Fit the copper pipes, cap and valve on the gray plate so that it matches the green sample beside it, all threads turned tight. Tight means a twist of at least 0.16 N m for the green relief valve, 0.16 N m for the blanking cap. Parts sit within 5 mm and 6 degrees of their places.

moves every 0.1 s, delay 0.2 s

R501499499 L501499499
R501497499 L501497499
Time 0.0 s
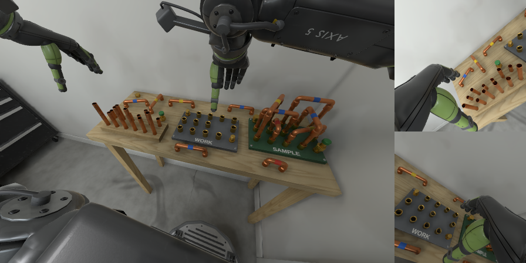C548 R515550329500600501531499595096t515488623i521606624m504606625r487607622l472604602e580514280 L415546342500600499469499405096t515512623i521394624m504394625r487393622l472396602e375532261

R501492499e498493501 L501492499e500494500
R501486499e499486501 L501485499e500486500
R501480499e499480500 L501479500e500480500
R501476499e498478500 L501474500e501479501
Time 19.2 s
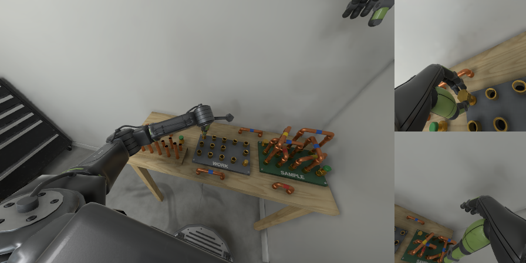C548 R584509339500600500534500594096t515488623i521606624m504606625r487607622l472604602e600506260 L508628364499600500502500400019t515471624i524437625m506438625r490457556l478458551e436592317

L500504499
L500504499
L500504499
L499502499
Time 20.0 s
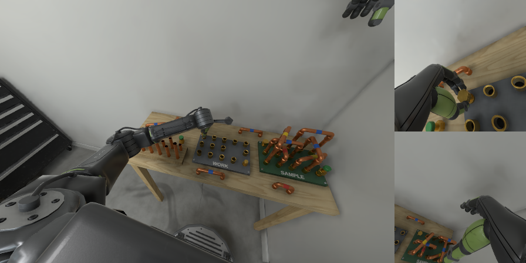C548 R584509339500600500534500594096t515488623i521606624m504606625r487607622l472604602e600506260 L508631364499600500501500400019t515472624i524437625m506438625r490457556l478458551e436593317

L501499499500521500500t503475491i498514495m499511495e483492501
L501499499500542500500t504470488i497517494m499513494
L500499498499549500500t505469488
L501499498499549500500
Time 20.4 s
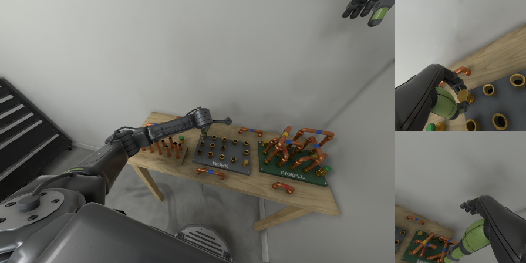C548 R584509339500600500534500594096t515488623i521606624m504606625r487607622l472604602e600506260 L508631364498600500489499401019t514472624i524437625m506438625r490457556l478458551e433592317

L501499498500547500500m500514494e484482503
L501499498500544499500
L501499498499542500500
L501499498499541500500
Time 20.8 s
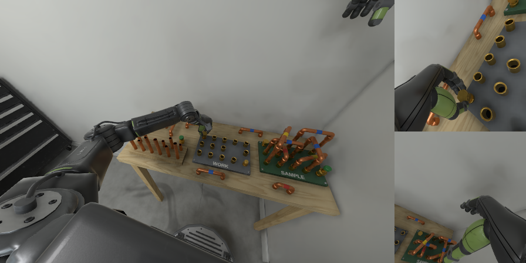C548 R584509339500600500534500594096t515488623i521606624m504606625r487607622l472604602e600506260 L509631364498600500425499434018t514471624i523437625m506438625r490457556l478458551e422585316

L501499498499542500500
L500499497500545500500
L500499497500548500500
L500500498500549500500
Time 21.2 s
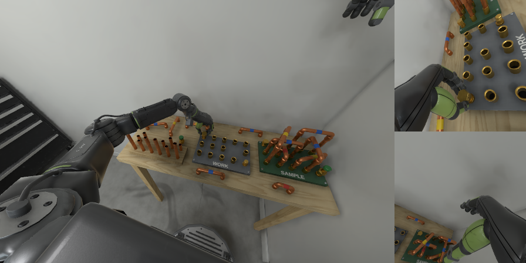C548 R584509339500600500534500594096t515488623i521606624m504606625r487607622l472604602e600506260 L509631364499600499400499490018t515471624i523437625m506438625r490457556l478458551e426582319

L500499498500545500500
L500499498500527500500
hold
L499499498
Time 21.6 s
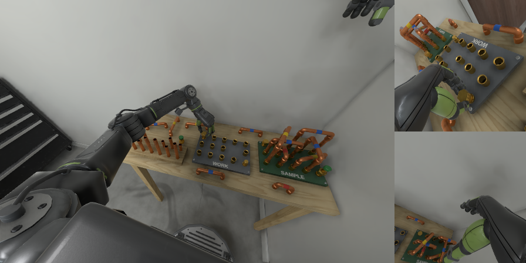C548 R584509339500600500534500594096t515488623i521606624m504606625r487607622l472604602e600506260 L509631364500600499421500561018t515471624i523437625m506439625r490457556l478458551e446578324

hold
Lt502478493i499512496m500509496
Lt501493499i500504499m500503499
L499499498500500500500t500501500i500499500m500499500
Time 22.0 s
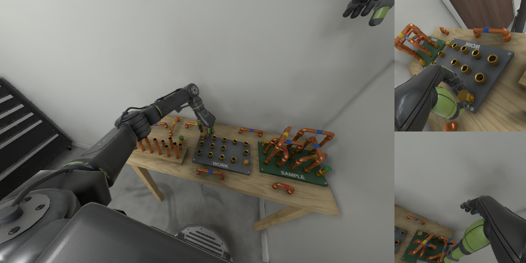C548 R584509339500600500534500594096t515488623i521606624m504606625r487607622l472604602e600506259 L509631364500600499423500563018t515471624i523437625m506439625r490457556l478458551e446578324

Lt500503500i499496500m500496500
L499500499500495500500t501504499i499494500m500493500
L499500499500477500500t501507499i500491500m500489500r500500503l500501501e475506496
L499499500501460500500t501505500i501494500m500492500r500501504l501502505
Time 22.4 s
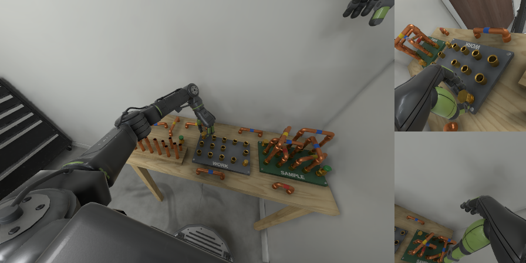C548 R584509339500600500534500594096t515488623i521606624m504606625r487607622l472604602e600506260 L509631364500600499422500563025t514475625i523435625m506436625r490457556l478458551e445579324

L498498499501453500500t500502500m500496500r500502507l500502504
L499498499500452499500r500501504l501501506
L500498499500455499500t500499500m500501500r500500503
L501499498500457499500r500500502l501501504e481508490
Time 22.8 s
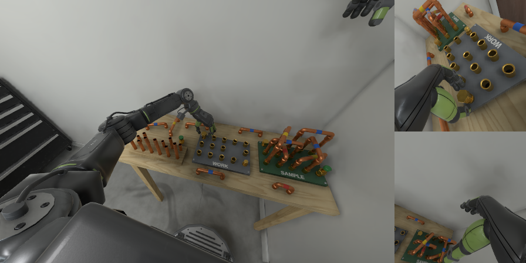C548 R584509339500600500534500594096t515488623i521606624m504606625r487607622l472604602e600506260 L509631364499600500400499509038t515480624i524428625m506427625r490459562l478460555e427582320

L501499498500456500500r500500502l500500502e494524486
L500499499500454500500l500500501e504530486
L500499499500452500500r500501501
L500499499500451500500
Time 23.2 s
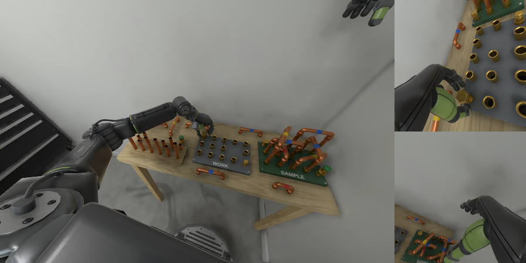C548 R584509339500600500534500594096t515488623i521606624m504606625r487607622l472604602e600506260 L509632364499600499416499446037t515479624i524428625m506428625r490459565l479461559e423590314

L500498500501451500500r500501501
L500499500500450501500
L500499499500463501500
L500500498500483501500
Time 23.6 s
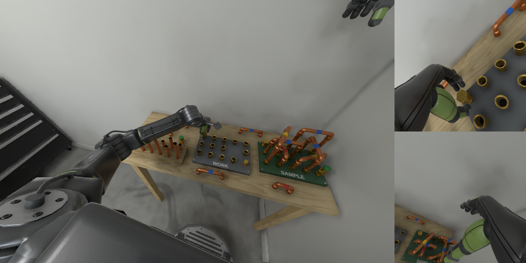C548 R584509339500600500534500594096t515488623i521606624m504606625r487607622l472604602e600506260 L509631364500600499465500406037t515479624i524428625m506428625r490460566l479461560e429596313

L499500499
hold
Lm500501500
L499499499t500496500i500504500m500505500
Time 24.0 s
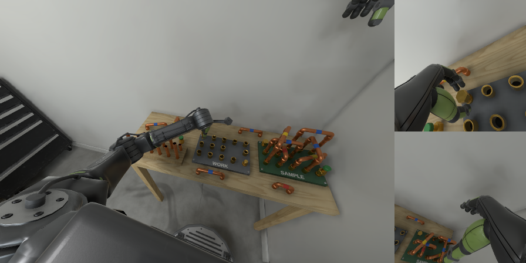C548 R584509339500600500534500594096t515488623i521606624m504606625r487607622l472604602e600506260 L509631364500600500498500400037t515479624i524428625m506428625r490460566l479461560e437598314

L499498499
Lt500496500i500504500m500505500
Lt499496500i500504500m500505500
L499499499i500504500m500505500
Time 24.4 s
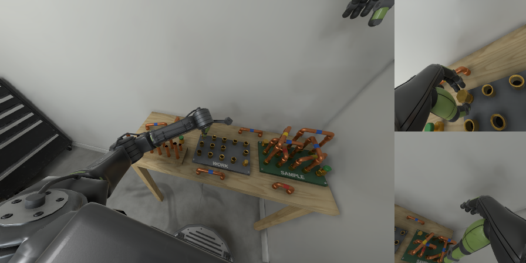C548 R584509339500600500534500594096t515488623i521606624m504606625r487607622l472604602e600506260 L509631364499600499498499400030t516477624i524431625m506432625r490460566l479461560e437598314

Lt500496500i500504500m501500500
L499499499t500501500i500504500
Li500504500m500499499
L500499499500513500500t500493498i500502499m499505498
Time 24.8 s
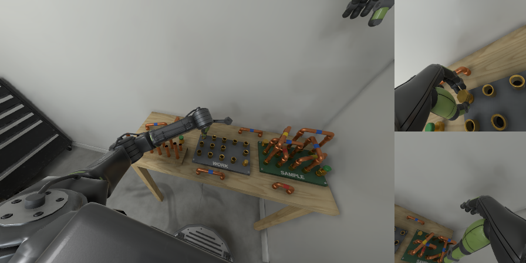C548 R584509339500600500534500594096t515488623i521606624m504606625r487607622l472604602e600506260 L509631364499600499498499400024t515474624i524435625m506435626r490460566l479461560e437598314

L500500499500533500500t502481495i499507497m499510496r500500497l500500498
L499499498500546500500t502477493i498510496m500512496l501500497e467485501
L499499498500549499500m500510497r500500497
L500499499500547499500t502478492i498512496m500512495r500500497l501499497
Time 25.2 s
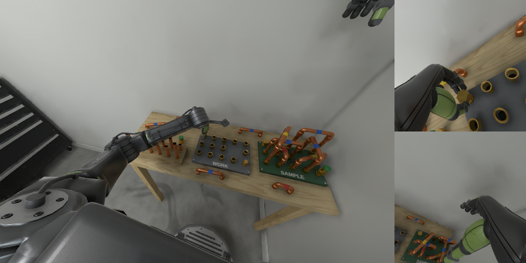C548 R584509339500600500534500594096t515488623i521606624m504606625r487607622l472604602e600506260 L508631364499600499475499403021t515472624i524437625m506436624r490460565l479461559e431597313

L500499499500545500500t502475491i498514496m499513495r500500497e490482506
L500499499500544500500t502472490i498515495m499515494r500500497l500500498
L500499499500544500500r500500497l500500498
L500499499500545500500t502472489m500513494l500500498
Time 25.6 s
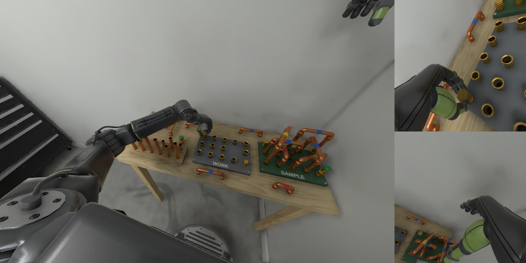C548 R584509339500600500534500594096t515488623i521606624m504606625r487607622l472604602e600506260 L509631364499600500418499443019t515471624i524436625m506436625r490460561l479460555e422589315

L500499499500547500500r500499498l500499498
L500499499500549500500
L500499498500550500500
L500498498500545500500r499499499l500499499
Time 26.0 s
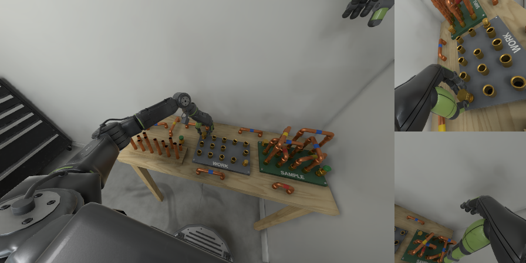C548 R584509339500600500534500594096t515488623i521606624m504606625r487607622l472604602e600506260 L509632364499600500400499508018t515470624i524436625m505438625r490460558l479460553e430585319

L500498498500526500500
L499498498500509500500
L499498498r500499499
hold
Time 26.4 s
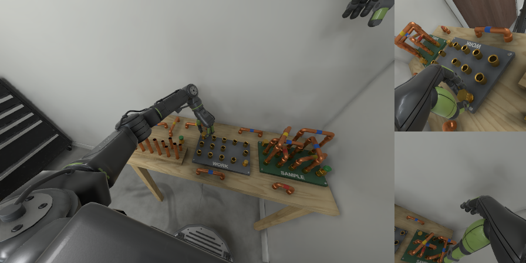C548 R584509339500600500534500594096t515488623i521606624m504606625r487607622l472604602e600506259 L508631364500600499422501563018t515470624i524436625m505438625r490458557l478458552e446580324

Lt502480493i498511496m500509496
Lt500494499i499503499m500503499
Lt500501500i500499500m500499500r500501501
Lt500503500i500497500m500497500
L500499499501496500500t500505500i500495500m500495500l500500501
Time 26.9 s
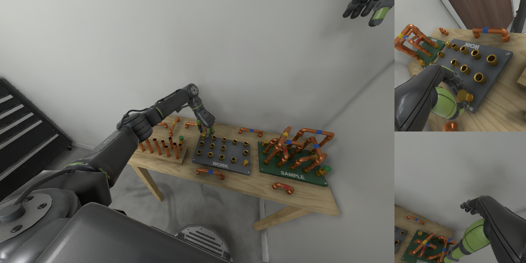C548 R584509339500600500534500594096t515488623i521606624m504606625r487607622l472604602e600506259 L509631364500600499423501564020t514472624i524436625m505437625r490458556l478458551e447580324

L500499499501478500500t501507500i500492500m501491500r500502503l500500503
L499499499500459500500i500495500m501493500r500501506
L497499499500451500500t500502500l501502505e454511488
L498499499500451500500r500500503l500501503
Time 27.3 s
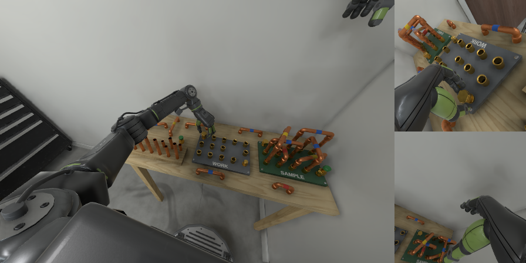C548 R584509339500600500534500594096t515488623i521606624m504606625r487607622l472604602e600506260 L509631364499600500411499545034t515478624i524429625m505429625r490460559l478458553e442582323

L500499498500452499500r500500502e471511486
L501499498500453499500r500500502l500500502e486525482
L501499499500452499500r500500502e500533481
L500499500500451500500r500500502
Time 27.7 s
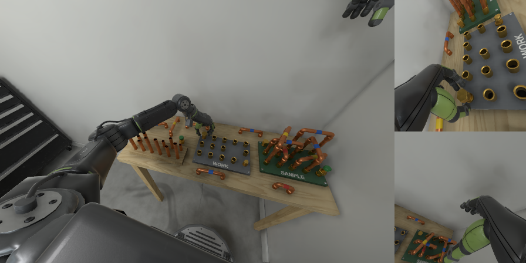C548 R584509339500600500534500594096t515488623i521606624m504606625r487607622l472604602e600506260 L509631364499600499406499465036t515479624i524428625m506427625r490460564l478460557e424590315

L500499500500450500500l500501501
L500499499501451500500
L500500499500451501500l501501501
L500500499500453501500
